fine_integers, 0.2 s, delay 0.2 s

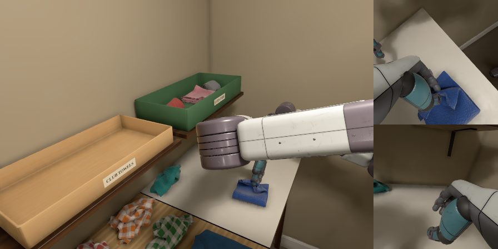R 649 -258 904, 18 40 -90, 96 -25 8, 44, tips 21 26 153, 30 90 155, 6 90 154. L 518 -82 829, -3 38 -93, -6 92 38, 4, tips 22 -47 152, 29 -72 153, 6 -71 153. Base. Camera 200 774 1518, 57 -71 -41, -79 -61 -5
64937,-25764,90426,-22642,-17755,-5820,4381,2108,2574,15274,3019,8982,15461,568,9009,15420,51769,-8207,82888,1052,-30676,-6018,399,2230,-4724,15200,2946,-7178,15342,592,-7149,15314,0,0,0

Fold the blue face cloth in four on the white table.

64939,-25743,90468,-22642,-17758,-5826,4408,2121,2546,15276,3016,8987,15459,572,8946,15415,51685,-8420,82896,1056,-30713,-5813,393,2130,-4424,15300,2946,-7278,15442,592,-7449,15414,11,-1,1
